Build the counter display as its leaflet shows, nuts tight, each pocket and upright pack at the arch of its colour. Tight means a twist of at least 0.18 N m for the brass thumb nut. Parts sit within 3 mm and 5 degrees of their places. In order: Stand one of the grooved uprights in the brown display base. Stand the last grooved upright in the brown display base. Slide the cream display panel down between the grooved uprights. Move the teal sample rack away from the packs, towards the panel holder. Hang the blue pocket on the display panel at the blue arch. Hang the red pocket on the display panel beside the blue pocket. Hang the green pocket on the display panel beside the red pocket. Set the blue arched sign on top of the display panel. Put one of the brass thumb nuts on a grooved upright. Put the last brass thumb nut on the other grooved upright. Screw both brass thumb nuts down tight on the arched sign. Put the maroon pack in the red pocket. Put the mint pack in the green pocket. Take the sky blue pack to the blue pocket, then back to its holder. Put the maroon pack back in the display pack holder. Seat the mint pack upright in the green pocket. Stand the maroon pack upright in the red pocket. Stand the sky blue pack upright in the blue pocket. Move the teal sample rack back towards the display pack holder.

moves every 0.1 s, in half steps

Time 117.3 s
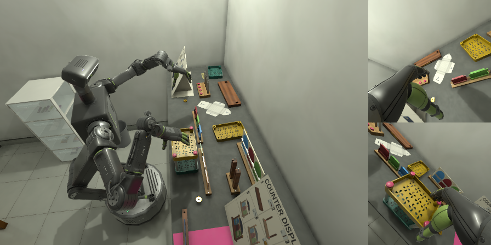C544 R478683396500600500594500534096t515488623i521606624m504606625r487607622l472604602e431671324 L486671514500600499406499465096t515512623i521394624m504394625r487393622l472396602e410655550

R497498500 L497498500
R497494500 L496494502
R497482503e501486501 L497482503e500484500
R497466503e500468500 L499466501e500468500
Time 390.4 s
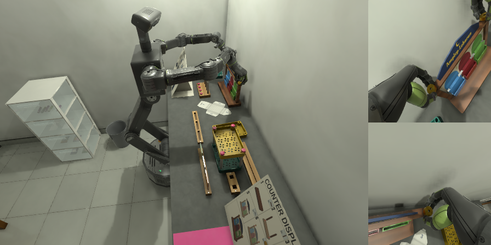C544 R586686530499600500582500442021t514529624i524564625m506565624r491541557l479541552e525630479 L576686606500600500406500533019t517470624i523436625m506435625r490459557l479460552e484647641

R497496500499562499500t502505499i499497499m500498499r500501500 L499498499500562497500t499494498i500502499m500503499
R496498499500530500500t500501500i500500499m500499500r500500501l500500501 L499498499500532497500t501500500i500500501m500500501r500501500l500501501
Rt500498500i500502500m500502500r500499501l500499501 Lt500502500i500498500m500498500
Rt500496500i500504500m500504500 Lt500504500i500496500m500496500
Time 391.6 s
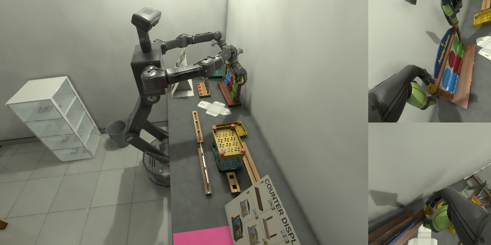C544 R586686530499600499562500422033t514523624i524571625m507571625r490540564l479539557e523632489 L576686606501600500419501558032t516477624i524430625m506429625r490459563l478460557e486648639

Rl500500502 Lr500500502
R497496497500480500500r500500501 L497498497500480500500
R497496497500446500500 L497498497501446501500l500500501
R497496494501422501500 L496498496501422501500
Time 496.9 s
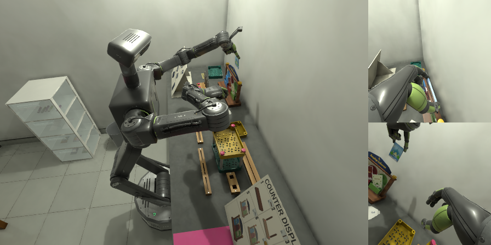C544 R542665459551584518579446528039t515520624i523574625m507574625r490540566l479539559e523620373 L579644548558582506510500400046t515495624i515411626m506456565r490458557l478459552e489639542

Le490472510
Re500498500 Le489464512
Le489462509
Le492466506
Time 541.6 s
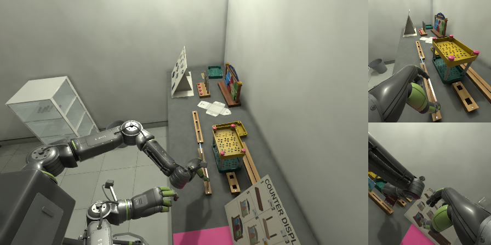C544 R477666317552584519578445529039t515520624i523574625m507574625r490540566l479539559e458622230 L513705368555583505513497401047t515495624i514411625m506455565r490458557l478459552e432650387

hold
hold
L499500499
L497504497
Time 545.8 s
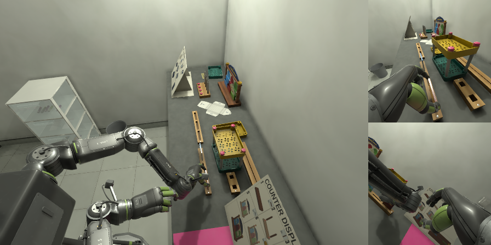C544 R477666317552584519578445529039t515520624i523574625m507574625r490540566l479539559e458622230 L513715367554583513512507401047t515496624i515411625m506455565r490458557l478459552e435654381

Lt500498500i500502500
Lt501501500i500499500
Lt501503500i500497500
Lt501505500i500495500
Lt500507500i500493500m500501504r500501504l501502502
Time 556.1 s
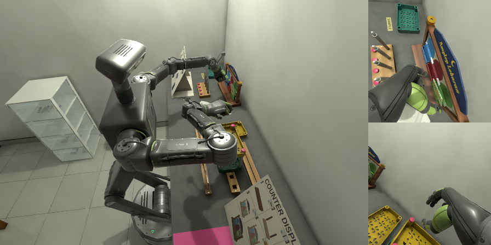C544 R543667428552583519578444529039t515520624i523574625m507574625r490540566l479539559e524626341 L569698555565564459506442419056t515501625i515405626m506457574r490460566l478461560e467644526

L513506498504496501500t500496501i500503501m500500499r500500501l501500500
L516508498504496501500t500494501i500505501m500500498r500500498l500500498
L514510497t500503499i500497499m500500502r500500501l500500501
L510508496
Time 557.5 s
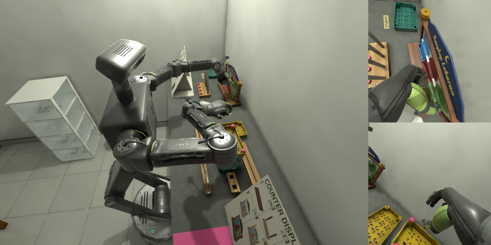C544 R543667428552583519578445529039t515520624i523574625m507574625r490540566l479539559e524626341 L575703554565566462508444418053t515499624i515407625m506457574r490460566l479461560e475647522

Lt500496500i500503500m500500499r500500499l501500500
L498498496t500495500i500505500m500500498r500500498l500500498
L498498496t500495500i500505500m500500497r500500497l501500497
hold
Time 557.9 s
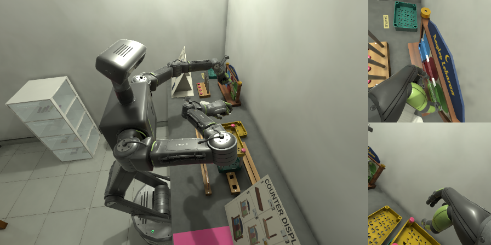C544 R543667428552583519578445529039t515520624i523574625m507574625r490540566l479539559e524626341 L575703554565566462508444418046t515495625i515410625m506456571r490460563l479461557e475647522

Lt500494500i501506500m500500497r500500497
Lt500493500i501507500m500500497r500499498l500499498
Li500507500m500500497r500499498
Lt500492500i500508500m500500497r500499498l500499498
Lm500500497r500499498l500499498
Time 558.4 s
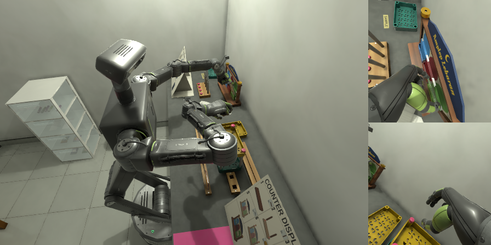C544 R543667428552583519578445529039t515520624i523574625m507574625r490540566l479539559e524626341 L575703554565566462508444418046t516495624i515411625m506456566r490459560l479460554e475647522

hold
hold
L497494497504500498500m500499499r499499499
L496492496506500497500
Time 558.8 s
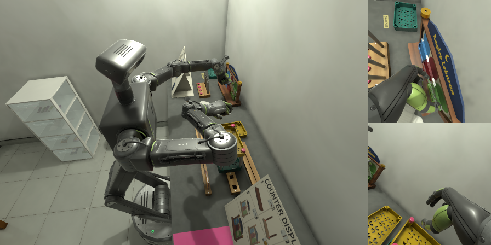C544 R543667428552583519578445529039t515520624i523574625m507574625r490540566l479539559e524626341 L575703553565566462508445417046t516495624i515411625m506456565r490458558l478459553e474647522

L494490497506502497500
L493488499508504497500
L494488497511502497500
L494490494511500497500
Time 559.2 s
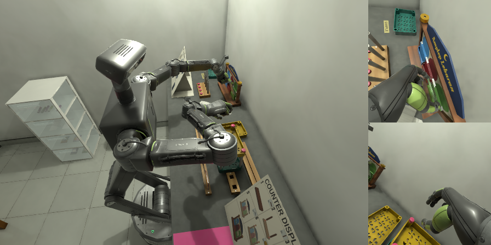C544 R543667428552583519578445529039t515520624i523574625m507574625r490540566l479539559e524626341 L574702553566567465505450414046t515495624i515411625m506455564r490458558l478459553e471646524

L494490494511498497500
L493490493511498497500
L494490492511498497500
L494490492511498497500
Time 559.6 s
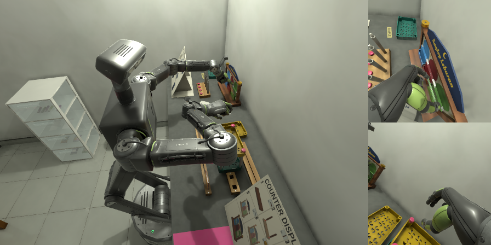C544 R543667428552583519578445529039t515520624i523574625m507574625r490540566l479539559e524626341 L573700553568568472505457410046t515495624i515411625m506455564r490458558l478459553e468645526

L496490490511498497500
L496492493511498497500
L496492493513496498500
L496492490513496498500
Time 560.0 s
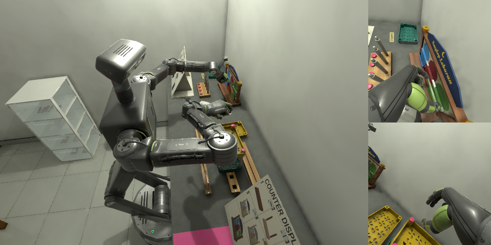C544 R543667428552583519578445529039t515520624i523574625m507574625r490540566l479539559e524626341 L573699552569569479506465406046t515495624i515411625m506455564r490458558l478459553e466645526

L497490489513498498500
L496492490511498500500
L497492492511498500500e504494498
L498492490513498498500
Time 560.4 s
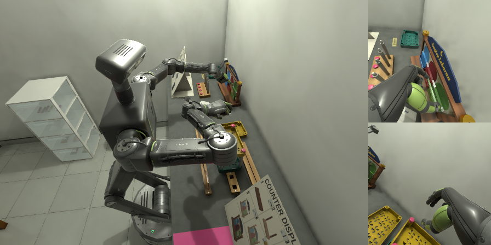C544 R543667428552583519578445529039t515520624i523574625m507574625r490540566l479539559e524626341 L573698550570570487508474404046t515495624i515411625m506455564r490458558l478459553e466644527

L500490489511496500500
R497498497 L498494490513496501500
L500492492511498500500
L498492493508498500500
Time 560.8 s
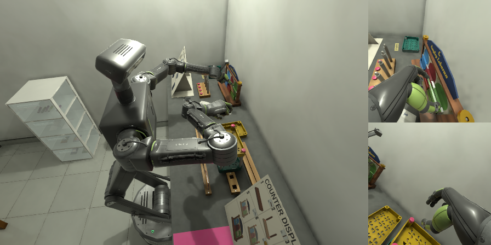C544 R543667428552583519578445529039t515520624i523574625m507574625r490540566l479539559e524626341 L573697549570571494510483402046t515495624i515411625m506455564r490458558l478459553e467644526

L497494494
hold
hold
L498498496
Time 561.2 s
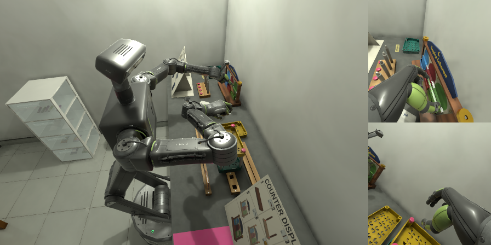C544 R543667428552583519578445529039t515520624i523574625m507574625r490540566l479539559e524626341 L573697549570571496510484402046t515495624i515411625m506455564r490458558l478459553e467644526

L500500494503502500500
L501500493507502501500
L501500490508502500500
L500502489508500500500
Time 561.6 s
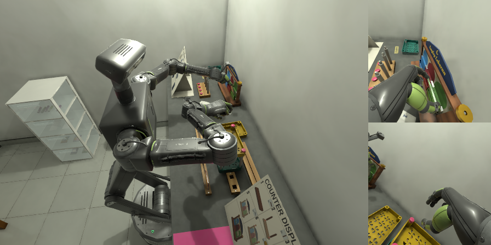C544 R543667428552583519578445529039t515520624i523574625m507574625r490540566l479539559e524626341 L574698547570571498509489401046t515495624i515411625m506455564r490458558l478459553e468645526

L500502489510498501500
L500502486511496503500
L500504486510496501500
L501502487510498501500
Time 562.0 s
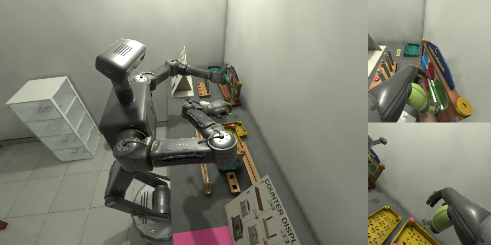C544 R543667428552583519578445529039t515520624i523574625m507574625r490540566l479539559e524626341 L574699545569572506512497401046t515495624i515411625m506455564r490458558l478459553e470646525

L500502489507498501500
hold
hold
hold
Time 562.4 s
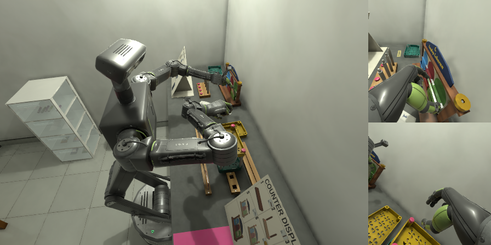C544 R543667428552583519578445529039t515520624i523574625m507574625r490540566l479539559e524626341 L574700544569572508512499401046t515495624i515411625m506455564r490458558l478459553e471647524

L500502500502500504500e506512497
L504508501502498507500
L511508500500498511500
L514504500500498517500
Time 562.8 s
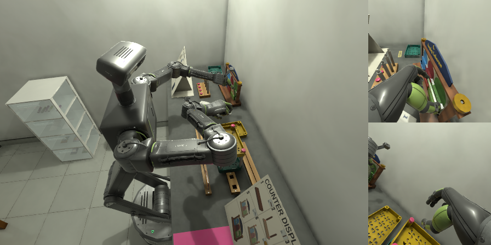C544 R543667428552583519578444529039t515520624i523574625m507574625r490540566l479539559e524626341 L576702545563577509513500401046t515495624i515411625m506455564r490458558l478459553e474649522

L514508500499500521500
L514506500498500520500
L511502500498500520500
L510500498498500517500
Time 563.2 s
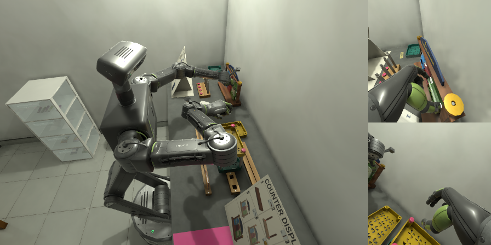C544 R543667428552583519578445529039t515520624i523574625m507574625r490540566l479539559e524626341 L579704546551586507513501401046t515495624i515411625m506455564r490458558l478459553e481648517

L506500497499500510500
L501504499
L499504499
L496502499
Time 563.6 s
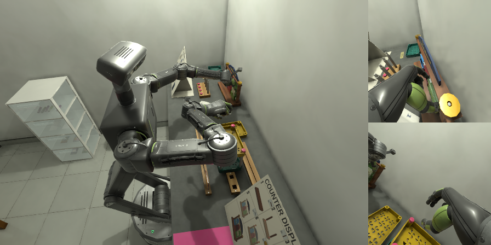C544 R543667428552583519578445529039t515520624i523574625m507574625r490540566l479539559e524626341 L579706546548587507513501401046t515495624i515411625m506455564r490458558l478459553e484649515

L494500497501500499500
L494498497501500496500
L494496497
L494496497500500497500
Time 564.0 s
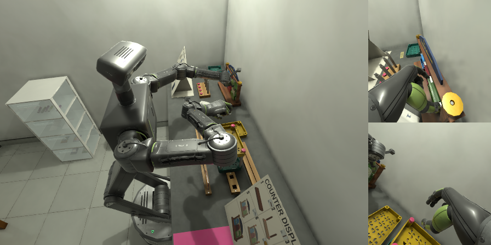C544 R543667428552583519578445529039t515520624i523574625m507574625r490540566l479539559e524626341 L579706546550586507513501401046t515495624i515411625m506455564r490458558l478459553e483649516

hold
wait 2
Lt500496500i500504500
L497496497499498499500t500499500i500501500
Lt500502500i500498500
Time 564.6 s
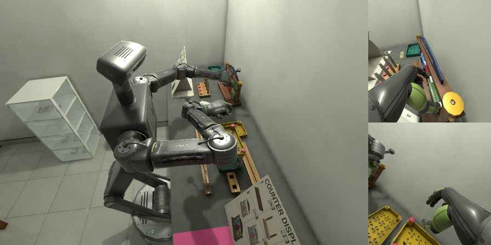C544 R543667428552583519578445529039t515520624i523574625m507574625r490540566l479539559e524626341 L578706546550586507514500401047t515495624i515411625m506455564r490458558l478459553e482649516

L497496497t500503500i500497500
L497494497t500503500
L496492496
L494490497i500499500
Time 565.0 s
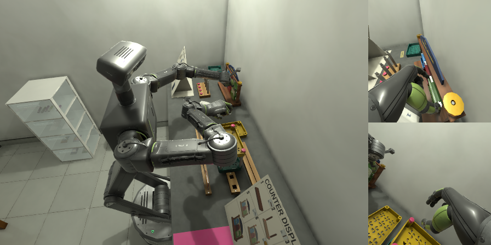C544 R543667428552583519578445529039t515520624i523574625m507574625r490540566l479539559e524626341 L578705545551586507514500401051t515498624i515408625m506455564r490458558l478459553e482649517

L494490497
L494490497m500501504r500501502l500501502
L494490497m500500506r500501505l500501504
L494490497m500500506r500501504
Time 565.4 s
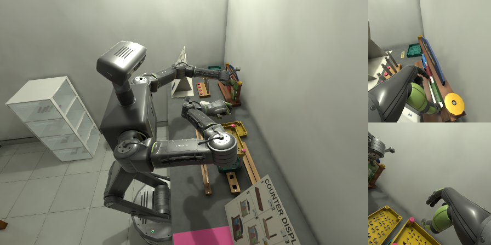C544 R543667428552583519578445529039t515520624i523574625m507574625r490540566l479539559e524626341 L577704545551586507514500401052t515499624i515407625m506456567r490459560l478460554e481648517

L491488497m500500506r500500504l500500503
L486482495
L477474495m500501503r500500502l500500502
L469466495r500500502e479480519
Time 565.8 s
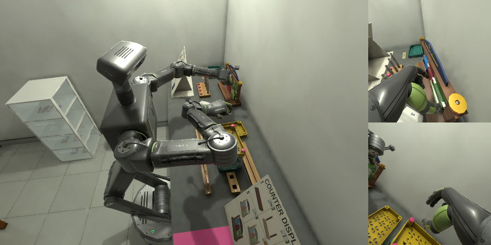C544 R543667428552583519578445529039t515520624i523574625m507574625r490540566l479539559e524626341 L575701545551586507514500401051t515499624i515407625m506456573r490459564l478460557e478647520

L466464495m500500501l501500501
L470470494
L477480495r500501501l501501501
L489488497
